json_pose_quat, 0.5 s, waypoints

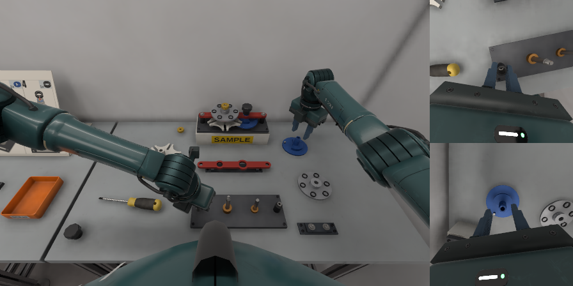R 638 -314 77, 4 -8 -100, -85 -52 1, 42. L 369 49 68, 25 -11 -96, -40 -91 -1, 19. Base. Head 0 46. Camera 110 0 561, 70 0 -72, 0 -100 0
{"right": {"position": [0.638, -0.314, 0.077], "rotation": [0.024, 0.872, -0.488, 0.038], "gripper": 0.042}, "left": {"position": [0.369, 0.049, 0.068], "rotation": [0.025, 0.969, -0.205, 0.137], "gripper": 0.019}, "base": [0.000, 0.000, 0.000], "head": [0.001, 0.799]}

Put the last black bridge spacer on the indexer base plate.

{"right": {"gripper": 0.043}, "left": {"position": [0.368, 0.050, 0.042], "gripper": 0.000}, "head": [0.003, 0.797]}
